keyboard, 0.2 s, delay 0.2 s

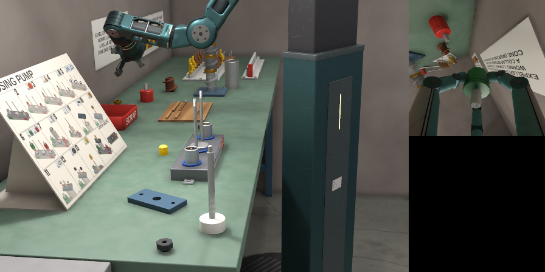R -262 272 1922, -12 23 97, -54 -83 13, 44, tips 0 -30 152, 26 15 152, -26 15 152. Base. Camera 477, -1 29 96, 100 3 0

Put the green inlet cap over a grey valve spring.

> a2 r1 s4 j1 x15
